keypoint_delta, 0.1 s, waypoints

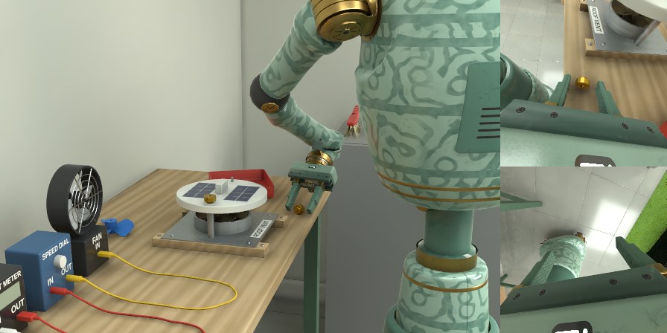R 602 554 1762, 0 100 0, 97 0 25, 110. L 115 528 1542, -39 57 -72, -88 0 48, 46. Base. Camera 545, 0 27 96, 100 1 0

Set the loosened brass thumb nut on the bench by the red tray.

R500500500 L500499500536502482466502520 B500500500
